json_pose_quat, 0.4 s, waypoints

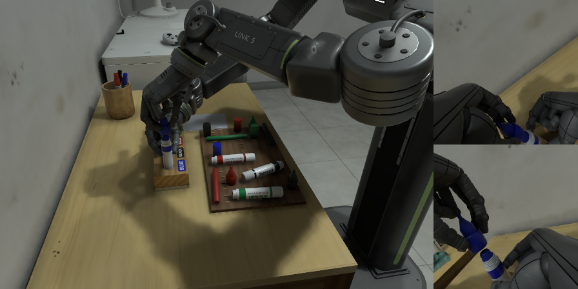R 575 117 827, -16 93 -34, 98 18 2, 8, tips 13 25 104, 13 53 105, 6 38 53, -8 34 48, -18 34 44. L 574 123 895, 0 0 -100, -99 -15 0, 15, tips 12 -24 104, 20 -52 105, 5 -52 105, -8 -36 47, -18 -35 43. Base. Camera 555 682 1195, -13 -83 -54, -99 16 -1
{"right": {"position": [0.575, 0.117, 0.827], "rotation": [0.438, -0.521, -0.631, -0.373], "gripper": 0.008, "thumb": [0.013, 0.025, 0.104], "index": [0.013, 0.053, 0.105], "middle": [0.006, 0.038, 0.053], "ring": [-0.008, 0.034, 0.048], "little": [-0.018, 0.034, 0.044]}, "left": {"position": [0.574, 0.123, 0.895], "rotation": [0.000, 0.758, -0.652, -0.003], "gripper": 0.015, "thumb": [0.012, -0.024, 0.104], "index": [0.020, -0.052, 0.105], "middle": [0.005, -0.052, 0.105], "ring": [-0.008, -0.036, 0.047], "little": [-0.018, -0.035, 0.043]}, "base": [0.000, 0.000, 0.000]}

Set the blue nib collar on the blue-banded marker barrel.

{"right": {"position": [0.574, 0.118, 0.827], "rotation": [0.439, -0.524, -0.626, -0.374], "gripper": 0.000, "thumb": [0.014, 0.036, 0.101], "index": [0.015, 0.043, 0.102], "ring": [-0.008, 0.034, 0.047]}, "left": {"position": [0.575, 0.122, 0.895], "rotation": [0.001, 0.766, -0.643, -0.002], "gripper": 0.001, "thumb": [0.013, -0.035, 0.101], "index": [0.019, -0.047, 0.103], "middle": [0.005, -0.047, 0.103], "little": [-0.018, -0.034, 0.043]}, "base": [0.001, 0.000, 0.000]}
